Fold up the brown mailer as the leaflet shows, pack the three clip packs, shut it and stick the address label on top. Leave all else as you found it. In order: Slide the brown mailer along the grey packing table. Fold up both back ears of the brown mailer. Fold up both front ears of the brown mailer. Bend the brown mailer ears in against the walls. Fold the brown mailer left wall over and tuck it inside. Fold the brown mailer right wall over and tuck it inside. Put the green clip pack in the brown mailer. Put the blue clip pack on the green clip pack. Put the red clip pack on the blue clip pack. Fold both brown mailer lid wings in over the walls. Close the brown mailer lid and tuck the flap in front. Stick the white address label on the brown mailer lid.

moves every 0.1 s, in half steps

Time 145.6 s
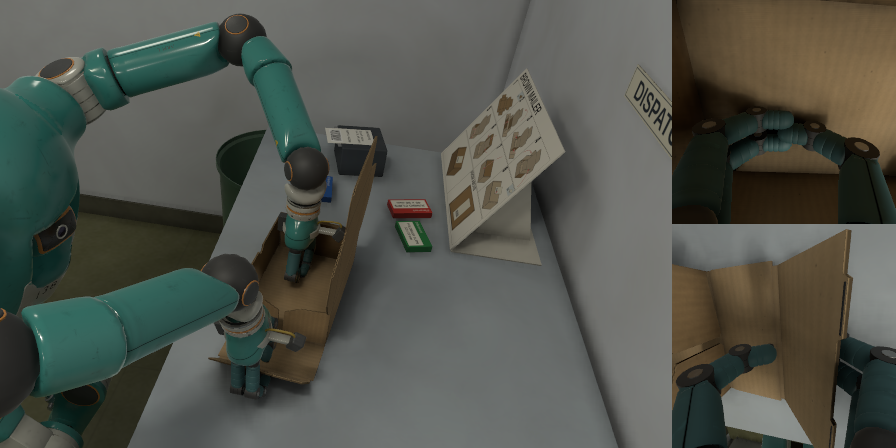C535 R495679403520595525480529407017t500485630i512521630m488518631e441601332 L504684465502600499478499402000t500504625i512500626m488500626e468596524

Rt500503500
hold
Rt500502500
Rt500502500
Rt500502500
Rt500502500
Rt500502500
Rt500502500
Rt500502500
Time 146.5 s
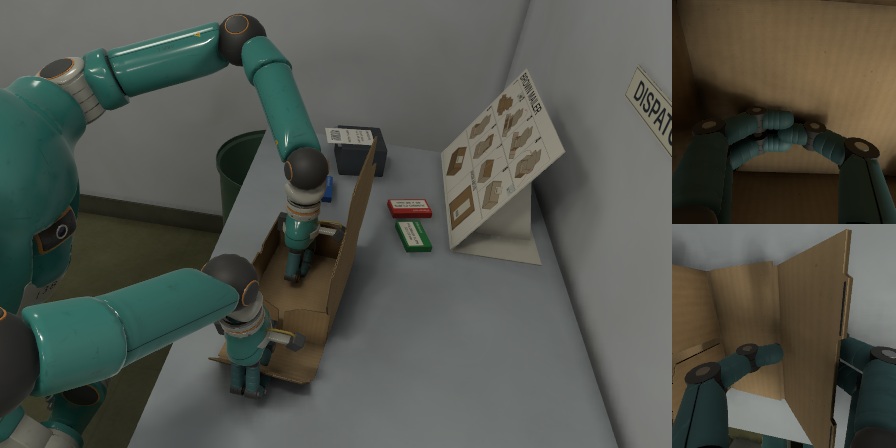C535 R495679403520595525480529407011t500491629i512521630m488518631e441601332 L504684465502600499478499402000t500504625i512500626m488500626e468596524

Rt500502500
Rt500502500
Rt500502500
Rt500502500
Rt500502497i500496499m500495498
Rt500499500i500499500m500498500
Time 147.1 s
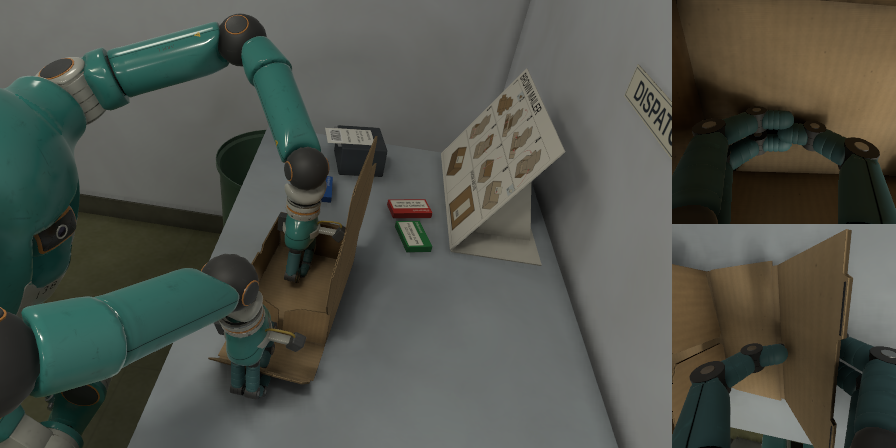C535 R495679403520595525480529407006t500495628i512520630m488517630e441601332 L504684465502600499478499402000t500503625i512500626m488500626e468596524

Rt500501501i500496501m500499500
Ri500496501m500501501
Rm500501500
Ri500495500
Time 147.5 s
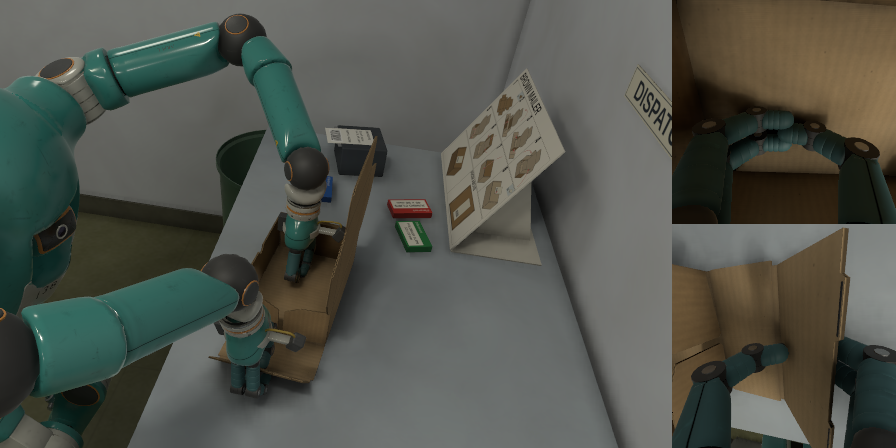C535 R495679403520595525480529407005t500495630i512517631m488517631e441601332 L504684465502600499478499402000t500503625i512500626m488500626e468596524

Rt500502497i500496498m500496498
Rt500508493i500492496m500491496
Rt500513489i500489493m500487494
Rt500512490
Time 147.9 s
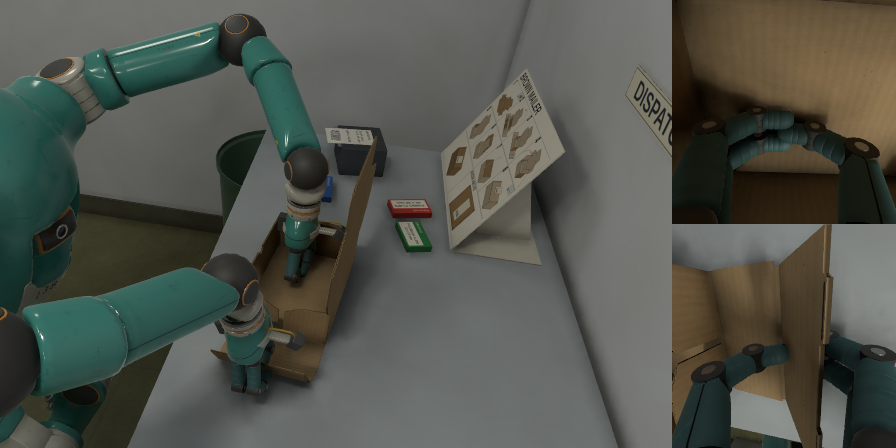C535 R495679404521594526480530407000t500496629i512513629m488513629e441601332 L504684465502600499478499402000t500504625i512500626m488500626e468596524

Rt500513490i500490495m500490495
Rt500514490m500491496
hold
Rt500514489 L497522500
hold
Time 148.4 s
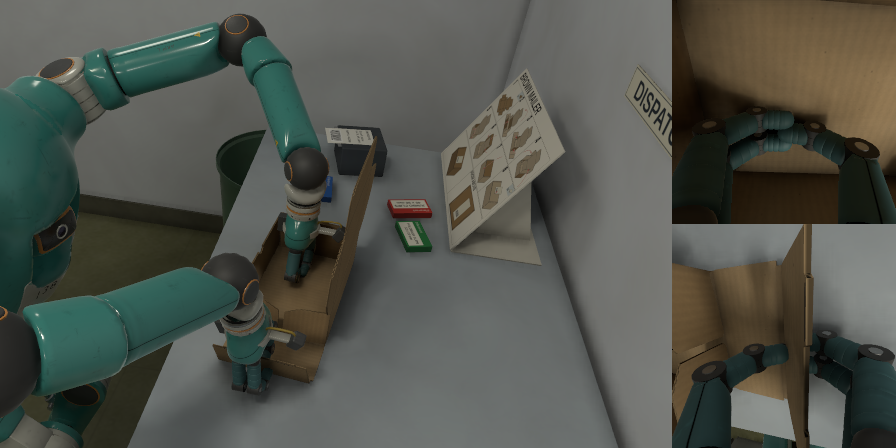C535 R495679404521594526480530407000t500496629i512512629m488512629e441601332 L504684465502600499478499402000t500504625i512500626m488500626e468596524

R501500496
R501496496496500502500
R503492497492502500500
R503488500487502499500
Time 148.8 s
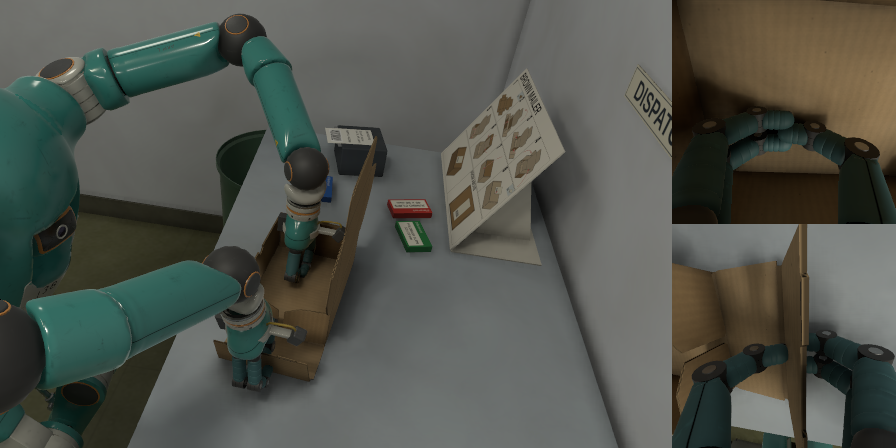C535 R495678404521595522479527406000t500496629i512512629m488512629e441600333 L504684465502600499478499402000t500504625i512500626m488500626e468596524

R503486500486500501500 Lm500507498
R503486500487500502500
R501490499492500500500
hold
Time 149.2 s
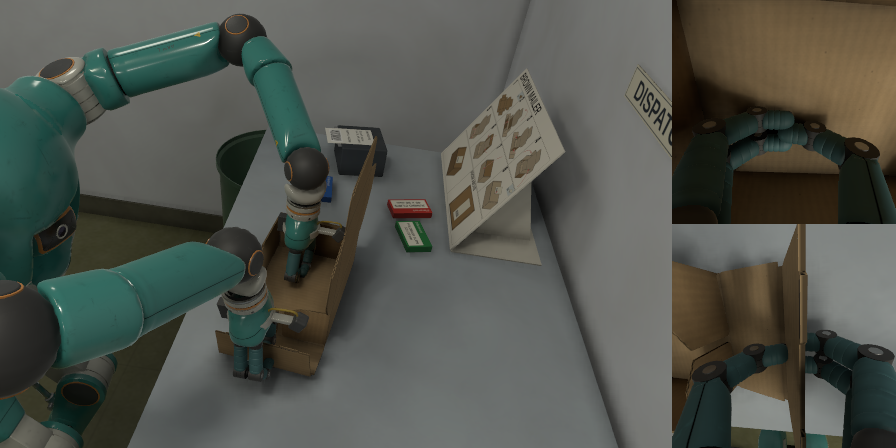C535 R495675405521597516479520404000t500496629i512512629m488512629e444597336 L504684465502600499478499402000t500504625i512500626m488500626e468596524

R501498496497500500500
hold
hold
hold
R504496498492502500500
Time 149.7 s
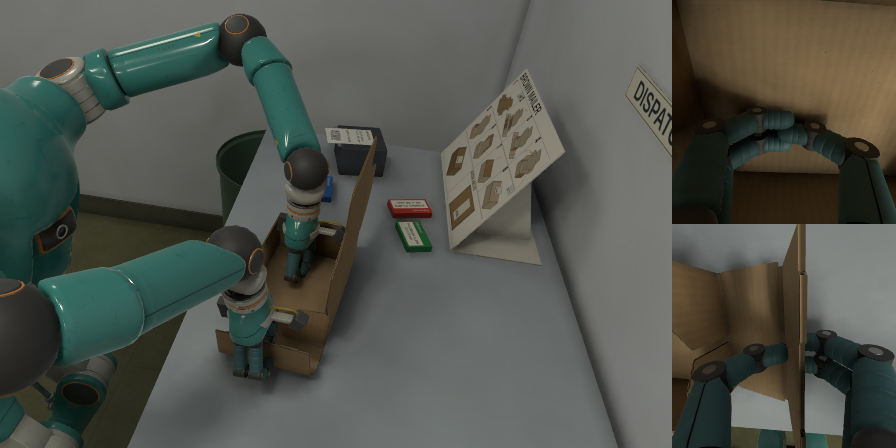C535 R495675405520597515479520404000t500496629i512512629m488512629e444597336 L504684465502600499478499402000t500504625i512500626m488500626e468596524

R503490503485502502500
R505480507479500502500i500492496m500491495
R505474513476500502500
R506470517479500499500t500515488i500491496m500489495
